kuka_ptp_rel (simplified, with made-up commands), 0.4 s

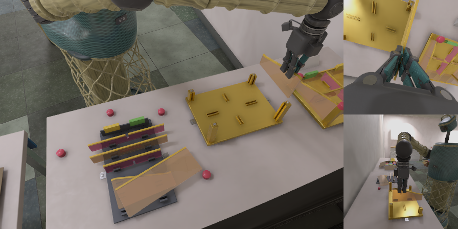R joints 114 0 61 62 -55 -78 -98, 870 174 221, 1 1 -100, 49 87 2, 4. Torso joints 653. Base. Camera 953 -491 736, -40 42 -82, 74 68 -1

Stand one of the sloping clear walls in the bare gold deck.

PTP_REL {A1 -1.19, A2 -0.14, A3 -1.17, A4 0.74, A5 -0.39, A6 2.03, A7 0.34}
GRIP(0.0)
